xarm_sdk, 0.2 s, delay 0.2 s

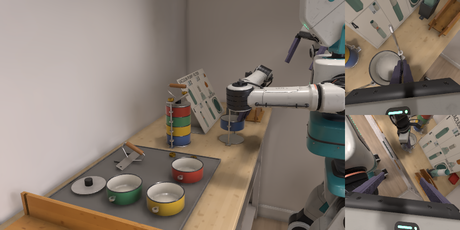R 198 -265 1198, 34 20 -92, 78 -61 15, 128. L 420 -95 953, 36 -30 -88, -64 -77 0, 6. Base. Camera 179 1194 1376, 40 -87 -30, -91 -41 -2
right.set_servo_cartesian([197.9, -264.9, 1198.2, 170.7, -21.3, 55.3])
right.set_gripper_position(850)
left.set_servo_cartesian([419.7, -94.7, 952.5, -179.8, -27.8, -40.1])
left.set_gripper_position(42)
base.move(0.0, 0.0, 0.0)

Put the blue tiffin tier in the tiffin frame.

right.set_servo_cartesian([197.7, -264.7, 1198.3, 170.7, -21.3, 55.3])
left.set_servo_cartesian([419.0, -95.5, 905.9, -179.7, -27.8, -40.2])
left.set_gripper_position(0)
